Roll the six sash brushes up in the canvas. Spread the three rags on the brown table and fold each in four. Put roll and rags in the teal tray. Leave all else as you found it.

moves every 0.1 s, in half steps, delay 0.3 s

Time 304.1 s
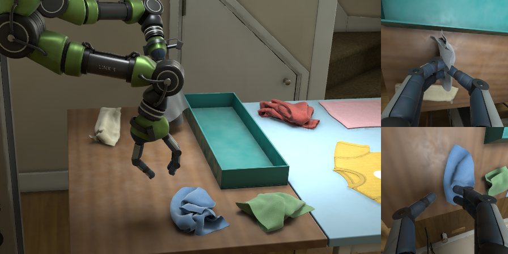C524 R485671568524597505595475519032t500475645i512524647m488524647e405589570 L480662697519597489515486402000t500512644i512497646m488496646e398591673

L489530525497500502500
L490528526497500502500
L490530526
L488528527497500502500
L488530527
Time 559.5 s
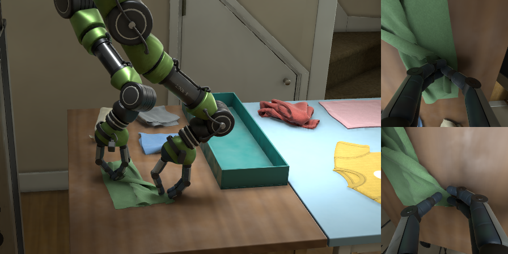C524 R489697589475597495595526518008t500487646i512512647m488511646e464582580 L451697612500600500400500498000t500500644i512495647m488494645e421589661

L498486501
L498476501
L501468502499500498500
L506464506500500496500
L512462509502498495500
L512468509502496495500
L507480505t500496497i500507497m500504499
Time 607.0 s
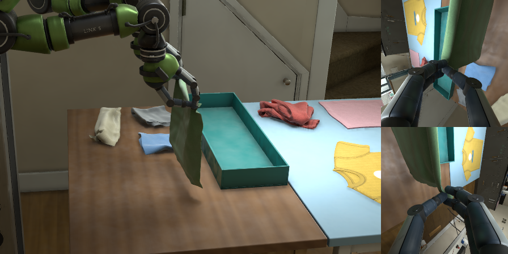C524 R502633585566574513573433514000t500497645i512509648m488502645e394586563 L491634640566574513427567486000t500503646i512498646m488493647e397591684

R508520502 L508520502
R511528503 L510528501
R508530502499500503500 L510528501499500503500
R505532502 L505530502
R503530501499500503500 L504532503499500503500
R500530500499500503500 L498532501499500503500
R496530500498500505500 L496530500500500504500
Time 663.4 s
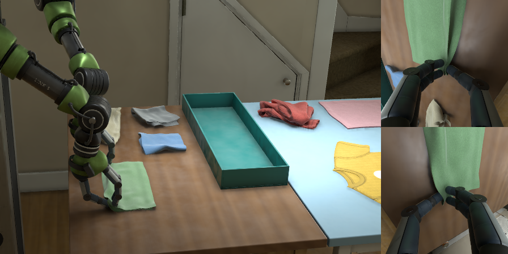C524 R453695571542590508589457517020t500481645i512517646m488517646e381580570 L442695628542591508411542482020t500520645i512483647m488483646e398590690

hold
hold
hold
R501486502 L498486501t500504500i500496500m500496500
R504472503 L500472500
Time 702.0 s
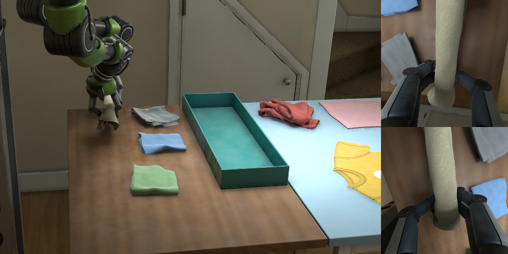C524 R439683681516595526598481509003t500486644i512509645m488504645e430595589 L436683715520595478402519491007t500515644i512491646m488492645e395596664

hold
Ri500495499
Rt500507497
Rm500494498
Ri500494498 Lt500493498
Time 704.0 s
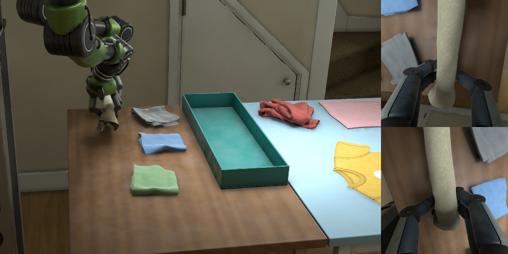C524 R439683681516595526598481509001t500487644i512507645m488503646e430595589 L436683715520595478402519491006t500515644i512491646m488492645e395596664

Ri500495498
hold
hold
hold
hold
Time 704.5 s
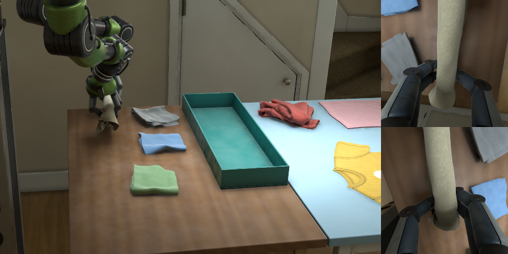C524 R439683681516595526598481509001t500487644i512507645m488503646e430595589 L436683715520595478402519491006t500515644i512491646m488492645e395596664

hold
Ri500495498
hold
hold
hold
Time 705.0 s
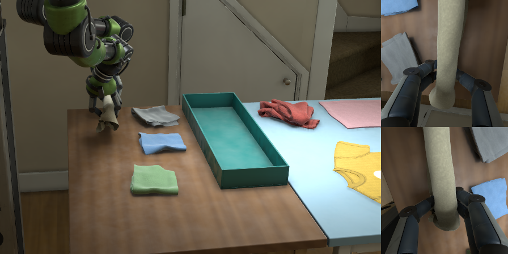C524 R439683681516595526598481509001t500487644i512507645m488503646e430595589 L436683715520595478402519491006t500515644i512491646m488492645e395596664

hold
hold
hold
hold
hold
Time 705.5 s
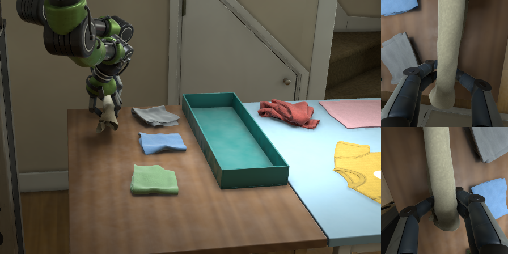C524 R439683681516595526598481509000t500488644i512507645m488503646e430595589 L436683715520595478402519491006t500515644i512491646m488492645e395596664

hold
hold
hold
hold
hold
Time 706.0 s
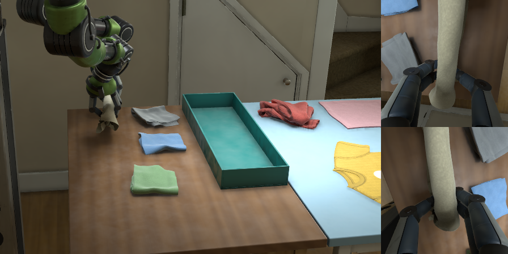C524 R439683681516595526598481509000t500488644i512507646m488503646e430595589 L436683715520595478402519491006t500515644i512491646m488493645e395596664

hold
hold
hold
hold
hold
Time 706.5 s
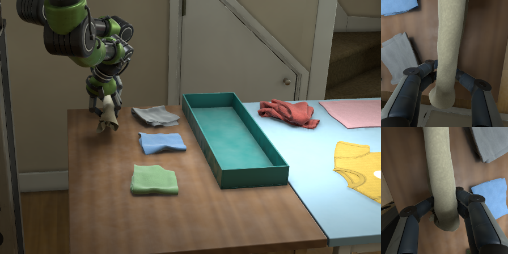C524 R439683681516595526598481509000t500488644i512507646m488503646e430595589 L436683715520595478402519491006t500515644i512491646m488493645e395596664

hold
Rt500506498i500496498m500495498
hold
Rt500505498
Rt500506498i500495498
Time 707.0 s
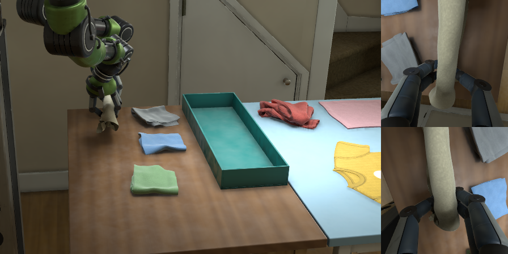C524 R439683681516595526598481509000t500488644i512507646m488503646e430595589 L436683715520595478402519491006t500515644i512491646m488493645e395596664

Ri500494498m500494498
Rt500503499i500497499m500496499
hold
hold
hold
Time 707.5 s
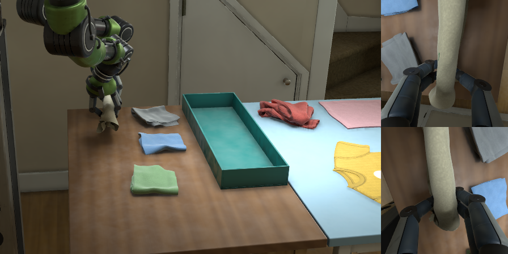C524 R439683681516595526598481509000t500488644i512508646m488503646e430595589 L436683715520595478402519491006t500515644i512491646m488493645e395596664

Rt500504499
Rt500505498i500496498m500496498
Rt500506498i500495498m500495498
Rt500507498i500494498
Rt500508497i500494497m500494497
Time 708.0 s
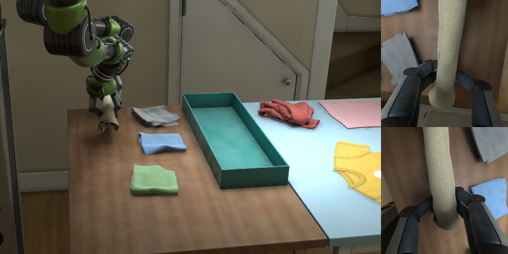C524 R439683681516595526598481509001t500487644i512508646m488503646e430595589 L436683715520595478402519491006t500515644i512491646m488493645e395596664

Rt500508497i500493497m500493497
Rt500505498i500495498m500495498
Ri500496498
Ri500495498
Ri500496498
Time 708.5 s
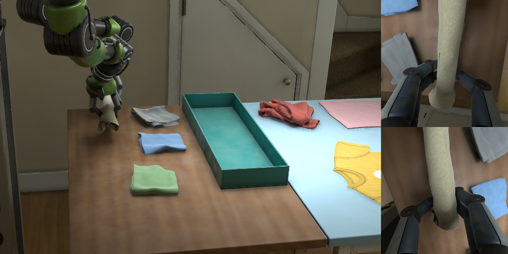C524 R439683681516595526598481509000t500488644i512508646m488503646e430595589 L436683715520595478402519491006t500515644i512491646m488493645e395596664

hold
Rt500504499m500496499
Rt500505498m500495498
Rt500506498i500495498
Rt500504499i500496499m500496499
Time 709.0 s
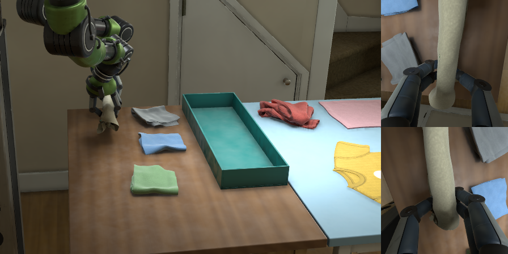C524 R439683681516595526598481509000t500488644i512508646m488503646e430595589 L436683715520595478402519491006t500515644i512491646m488493645e395596664

hold
Ri500496498m500496498
Rt500505498
Ri500495498m500496498
hold
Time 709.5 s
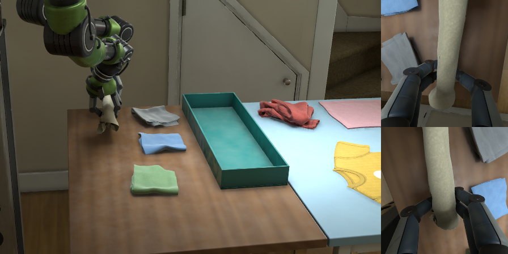C524 R439683681516595526598481509001t500487645i512508647m488502647e430595589 L436683715520595478402519491006t500515644i512491646m488493645e395596664

hold
hold
Rt500506498m500495498
Ri500494498m500494498
hold
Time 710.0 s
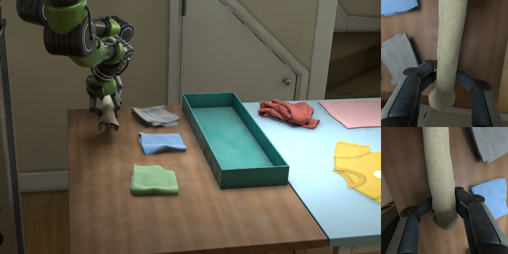C524 R439683681516595526598481509001t500488645i512508647m488503646e430595589 L436683715520595478402519491006t500515644i512491646m488493645e395596664

Rt500505498i500496498m500496498
Ri500495498m500495498
Ri500496498m500496498
hold
hold
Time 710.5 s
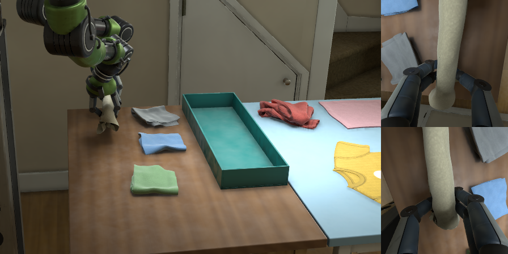C524 R439683681516595526598481509000t500488645i512508647m488502647e430595589 L436683715520595478402519491006t500515644i512491646m488493645e395596664

hold
hold
hold
Rt500506498i500495498m500495498
Rt500507498i500494498m500494498
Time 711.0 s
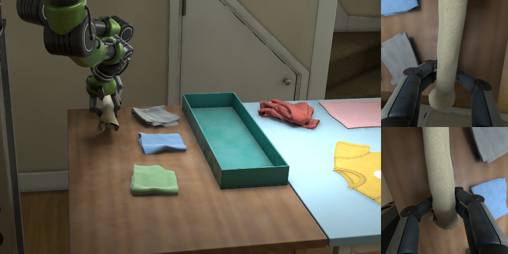C524 R439683681516595526598481509000t500488645i512508647m488502647e430595589 L436683715520595478402519491006t500515644i512491646m488493645e395596664

Ri500493497m500493497
Rt500506498i500494498m500494498
Rt500507497i500493497m500493497
Rt500508497
Rt500507497i500494497m500494497
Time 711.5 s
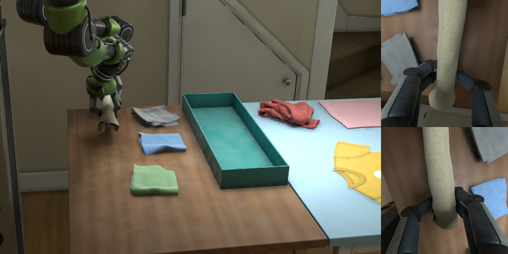C524 R439683681516595526598481509000t500488645i512508647m488502647e430595589 L436683715520595478402519491006t500515644i512491646m488493645e395596664

Rt500505498i500495498m500495498
hold
Rt500506498
Rt500507497i500494497m500494497
Rt500508497i500493497m500493497
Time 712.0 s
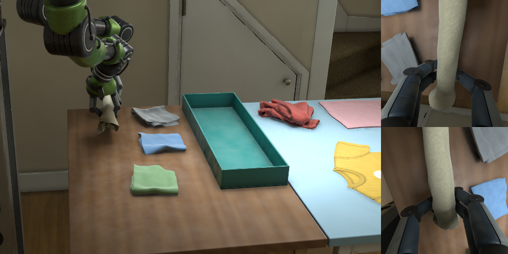C524 R439683681516595526598481509000t500488645i512507647m488502647e430595589 L436683715520595478402519491006t500515644i512491646m488493645e395596664

hold
Rt500509496i500492496m500492496
Rt500510496m500491496
Ri500491496
hold
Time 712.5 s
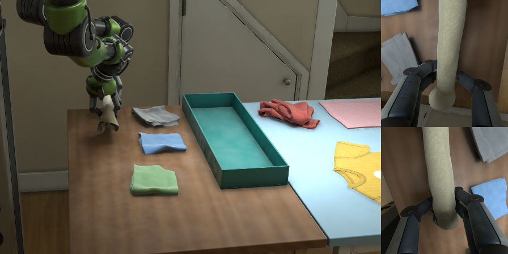C524 R439683681516595526598481509000t500488645i512507647m488502647e430595589 L436683715520595478402519491006t500515644i512491646m488493645e395596664

hold
hold
hold
Ri500492496
hold
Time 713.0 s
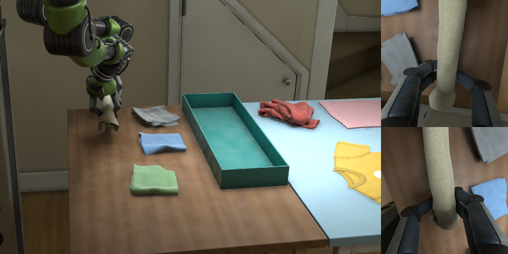C524 R439683681516595526598481509000t500488645i512507647m488502647e430595589 L436683715520595478402519491006t500515644i512491646m488493645e395596664

hold
hold
hold
hold
hold
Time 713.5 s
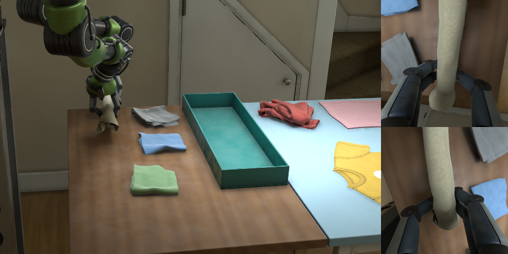C524 R439683681516595526598481509000t500488645i512507647m488502647e430595589 L436683715520595478402519491006t500515644i512491646m488493645e395596664

hold
hold
hold
hold
hold
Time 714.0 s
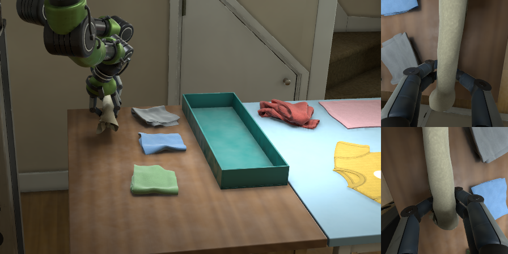C524 R439683681516595526598481509000t500489645i512507647m488502647e430595589 L436683715520595478402519491006t500515644i512491646m488493645e395596664

hold
hold
hold
hold
hold
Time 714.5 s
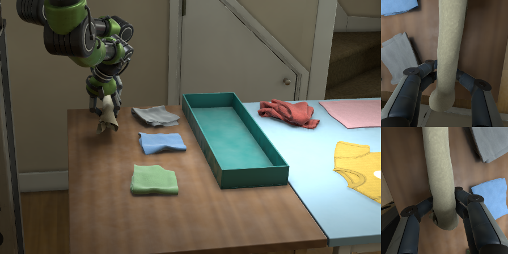C524 R439683681516595526598481509000t500489645i512507647m488502647e430595589 L436683715520595478402519491006t500515644i512491646m488493645e395596664

hold
hold
hold
hold
hold
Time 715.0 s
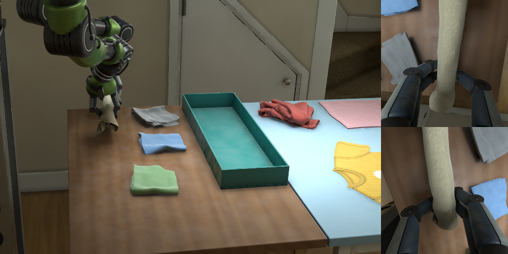C524 R439683681516595526598481509000t500489645i512507647m488502647e430595589 L436683715520595478402519491006t500515644i512491646m488493645e395596664

hold
hold
hold
hold
R503484496500500496500 L503484496500500496500
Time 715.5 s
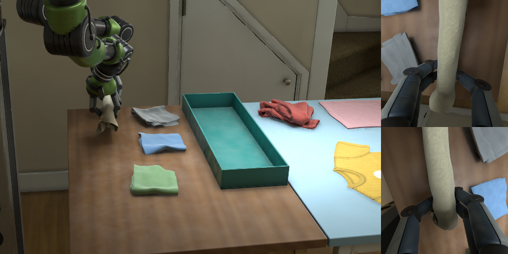C524 R439683681516595526598481509000t500489645i512507647m488502647e430595589 L436683715520595478402519491006t500515644i512491646m488493645e395596664

R508470493502498492500 L508470493500500491500
R521454484502498487500 L519454485501500486500
R534448471503498485500 L531448473503498485500
R547450462501498486500 L543450462503498485500
R553458456502498487500 L552456457500498488500
